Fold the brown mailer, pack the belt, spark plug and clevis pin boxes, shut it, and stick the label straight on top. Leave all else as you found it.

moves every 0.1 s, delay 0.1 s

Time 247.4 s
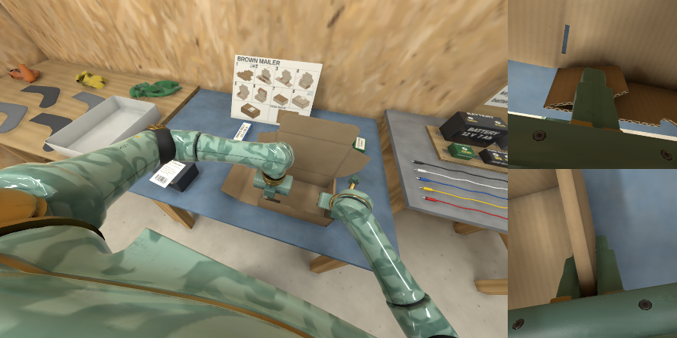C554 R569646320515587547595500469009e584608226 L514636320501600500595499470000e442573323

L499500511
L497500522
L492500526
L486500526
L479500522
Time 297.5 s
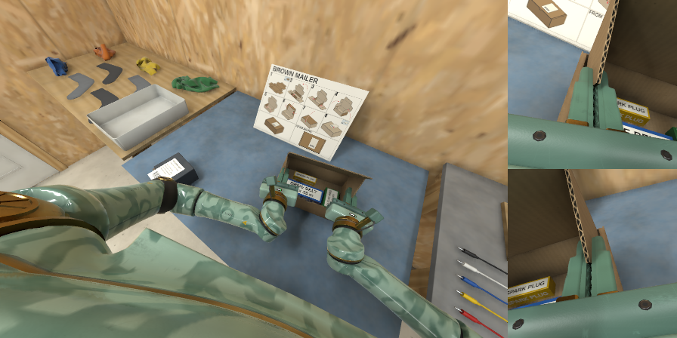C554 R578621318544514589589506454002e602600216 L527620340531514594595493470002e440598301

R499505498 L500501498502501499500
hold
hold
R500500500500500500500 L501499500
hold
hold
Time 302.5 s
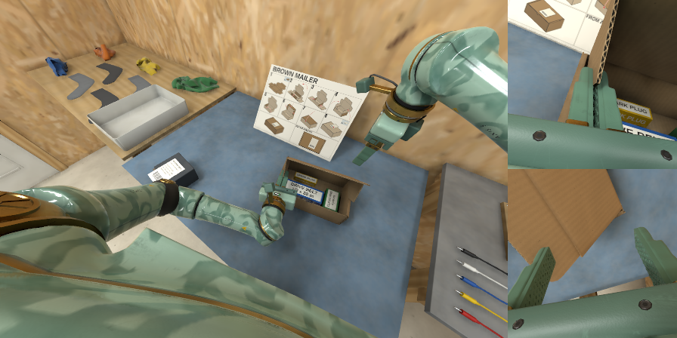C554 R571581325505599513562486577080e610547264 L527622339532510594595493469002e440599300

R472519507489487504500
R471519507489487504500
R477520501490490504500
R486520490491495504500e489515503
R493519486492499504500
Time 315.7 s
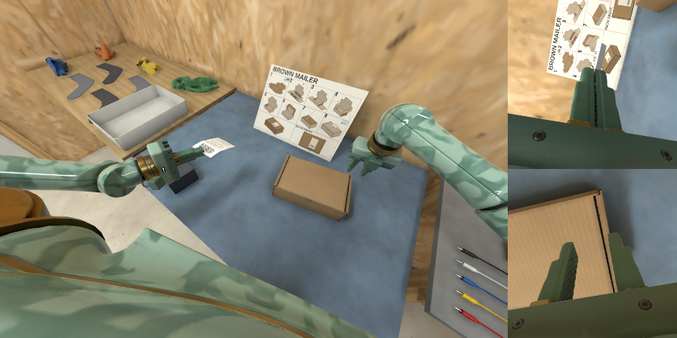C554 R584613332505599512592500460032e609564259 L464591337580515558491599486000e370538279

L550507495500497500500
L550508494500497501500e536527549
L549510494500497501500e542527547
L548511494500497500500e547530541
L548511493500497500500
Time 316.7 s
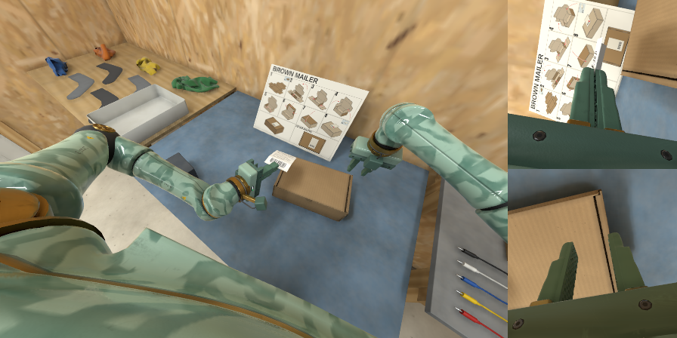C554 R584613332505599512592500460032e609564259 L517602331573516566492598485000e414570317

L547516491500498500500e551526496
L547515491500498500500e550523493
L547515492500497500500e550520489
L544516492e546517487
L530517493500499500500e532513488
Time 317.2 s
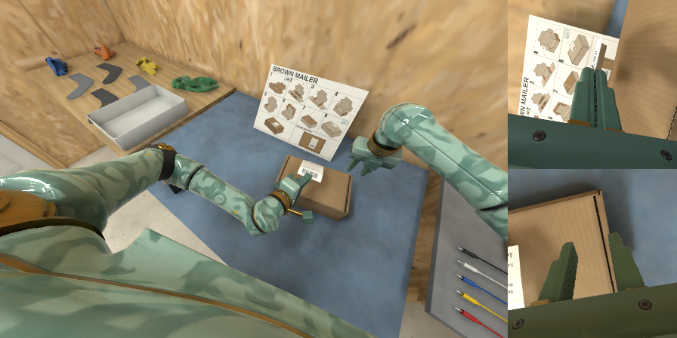C554 R584613332505599512592500460032e609564259 L543610327570516570492599485000e443584315

R497500501 L515519495e517510490
R486505507 L505518497499500500500e508507492
R475512514 L499515497497500500500e502504495
R470515517 L497512496496500502500
R470514517 L498511496494500503500
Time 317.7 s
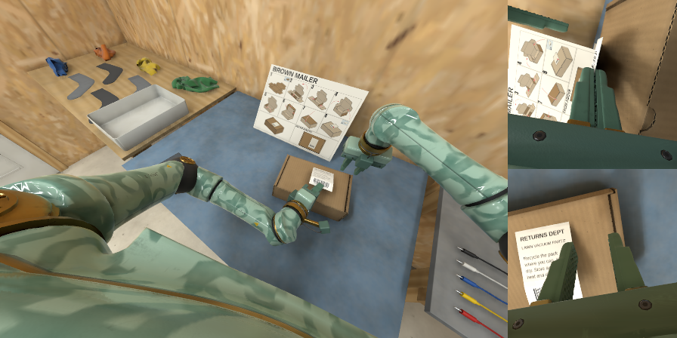C554 R578616335505599512592500460032e605566263 L555621324568518571493598483000e453589311

R471515516 L499510496493500503500
R474517514 L498507498493500503500
R482520509 L499504499495500502500
R492521504
R498517501
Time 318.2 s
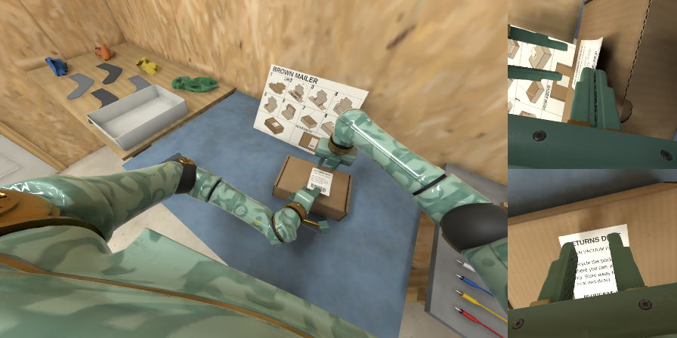C554 R564625343505599511592500460032e591569271 L554625323567529568488595472000e452589310

R500511499
R500505499
hold
hold
L500498500500500500512
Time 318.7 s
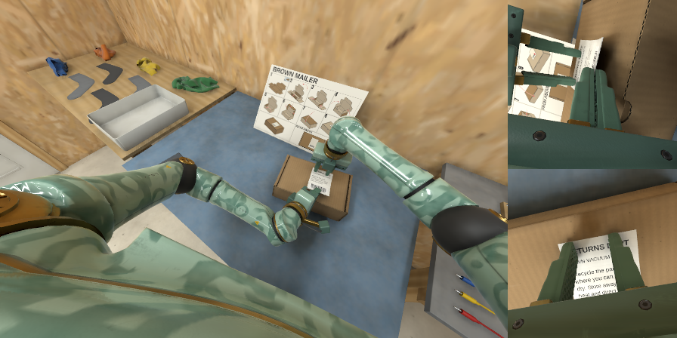C554 R564630343505599512592500460032e590571271 L554626323567529568488595472000e453589311

L499497499
L493497493
L486496489
L478493495497500501500
L472490503494500502500e473489512
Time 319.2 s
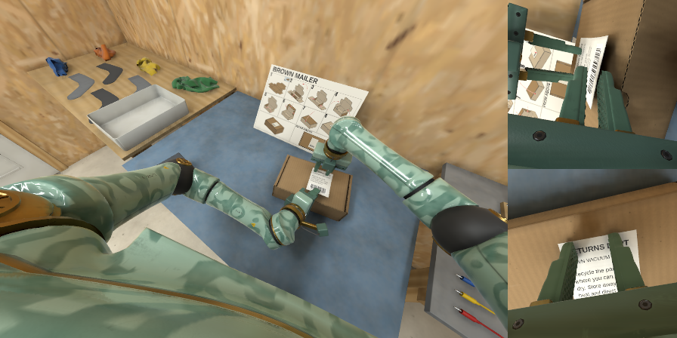C554 R563630343505599512592500460032e589571271 L551624320567529568487595472012e450590310

L466488512492500503500e467481517
R500502499 L462486519491500504528e460475517
R499495497 L462485522490500505500e460470516
R497488493499500501500 L463485522490500505500e461466514
R493488484497500502500 L466487522489500505500e464464511
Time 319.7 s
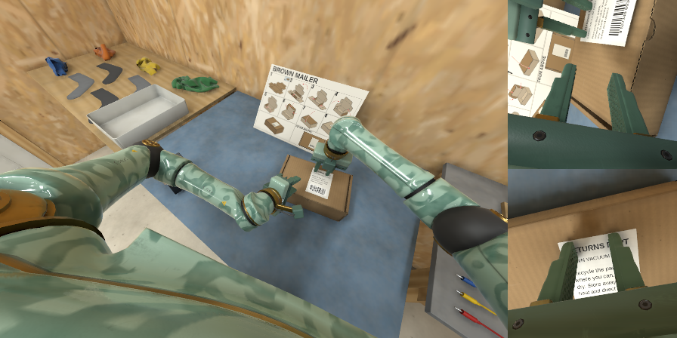C554 R563629343505599512592500460032e590571270 L532617326565544562481589458040e430579318

R489495476495500502500 L468488524488499506500e467462508
R492505481496500501500 L470490525488499506500e471462506
R497511491498500501500 L471490524487500506500
R499512497 L471490524487500506500
R499508499 L470490525487500506500
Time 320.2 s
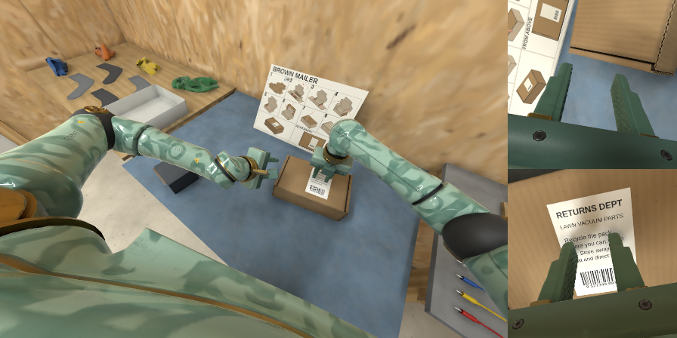C554 R560629335503600507592500460032e593572268 L515612339559563551473575439040e413559322

R499504499 L471490524487500506500
R499502499 L473490523488500505500
R499495497499500501500 L484493514493500503500
R497489493498500501500 L495497505
R493489483497500502500
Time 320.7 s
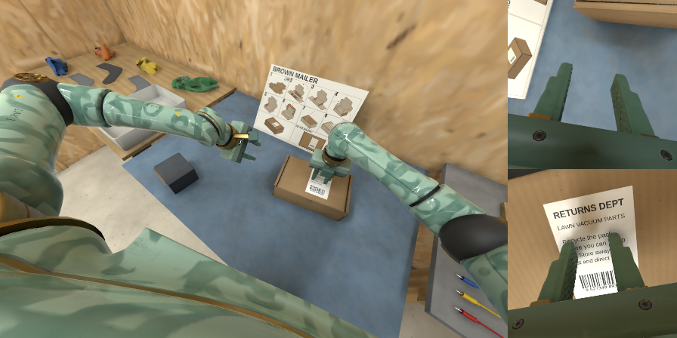C554 R559630334503600506592500460032e593573267 L501607350553577536467558425040e403543319

R489496475495500502500
R492504481496500501500e502507494
R496510491498500501500
R499511497
R500508499
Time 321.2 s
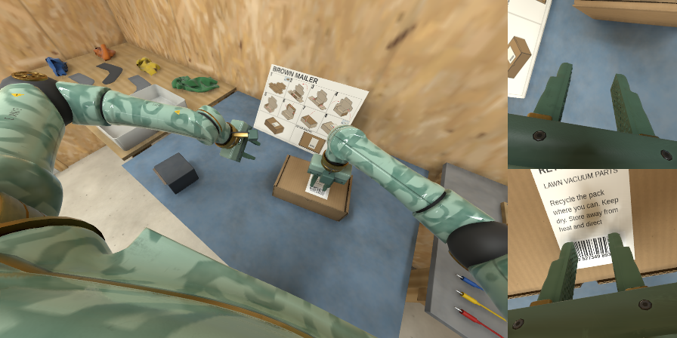C554 R556629326500600500592500460032e595574265 L501607350553577536467557425040e403543320

R500504500
hold
hold
L500500500
hold
R501492499500500500540
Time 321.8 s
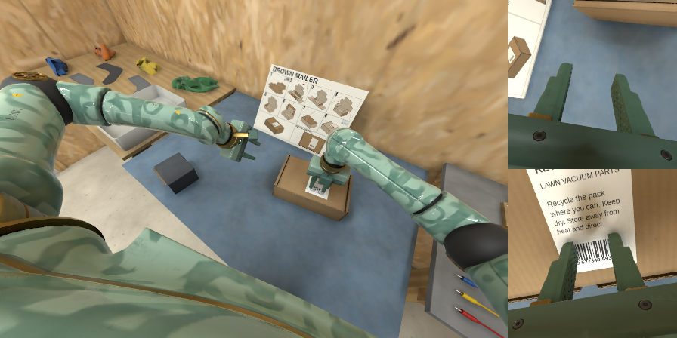C554 R556631326500600500592500460032e595575265 L501607350553577536467557425040e403543320

R503471497500500500540
R512460493501500500527
R525469486503500499500
R535481482503500499500
R539488480503500499500
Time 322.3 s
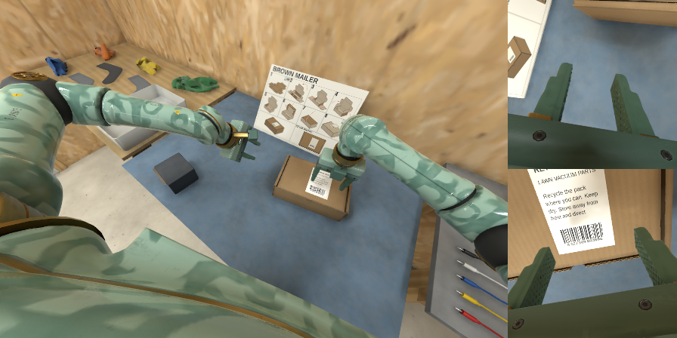C554 R562618323501600503592500460080e603568263 L501607350553577536467557425040e403543320

R539490479504500498500
R539490479504500498500
R539491479503500498500e523496466
R539491479503500498500e521496465
R539491479503500498500e520494465
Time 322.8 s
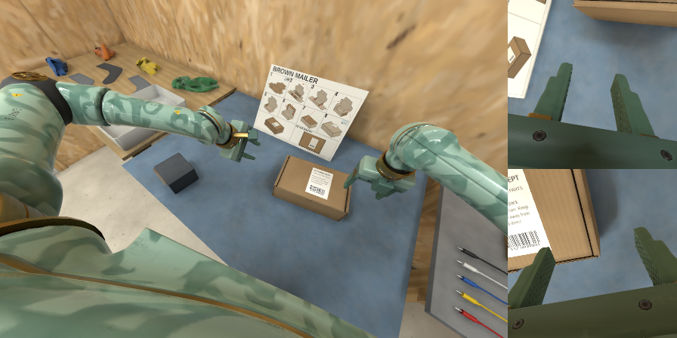C554 R583612312504599510592500460080e619565245 L501607350553577536467557425040e403543320

R538491480503500498500
R529493485503500498500
R514496492
hold
hold
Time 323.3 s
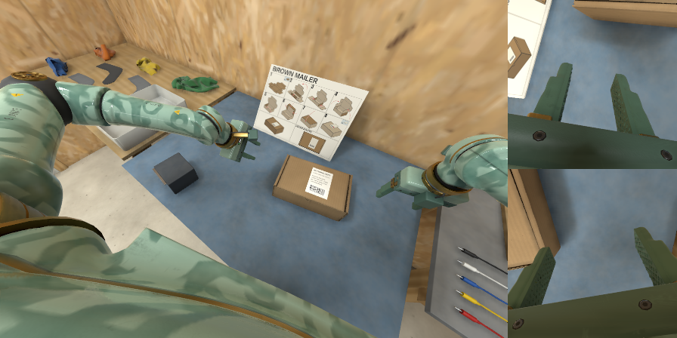C554 R599608303507598516592500461080e627562230 L501606350553577536467557425040e403543320

hold
hold
hold
R500500500
hold
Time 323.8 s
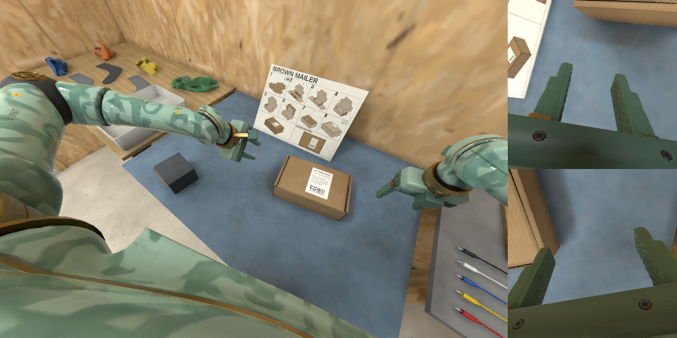C554 R599608303507599516592500461080e627562230 L501607350553577536467557425040e403543320

hold
hold
hold
hold
hold
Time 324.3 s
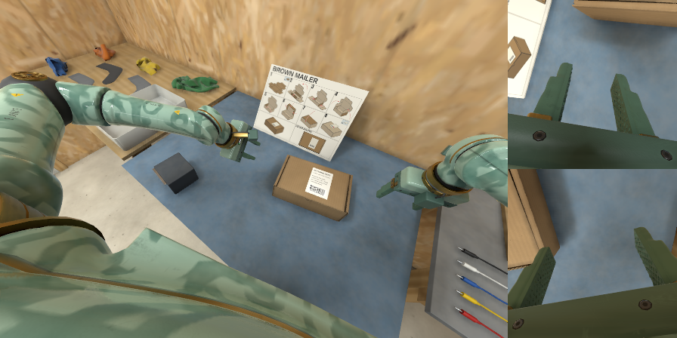C554 R599608303507599516592500461080e627562230 L501607350553577536467557425040e403543320

done
